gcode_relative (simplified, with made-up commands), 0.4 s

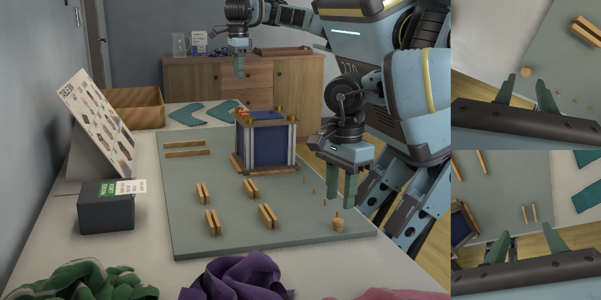R 389 -306 227, 0 0 -100, 1 -100 0, 60. L 346 407 86, 0 0 -100, 26 -96 0, 38. Base. Camera 705 1114 449, -17 -93 -32, -98 19 -2

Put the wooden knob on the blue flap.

T1 G91 G1 X0.1 Y-0.8 Z-0.2
T2 G91 G1 X0.0 Y0.1 Z-11.5
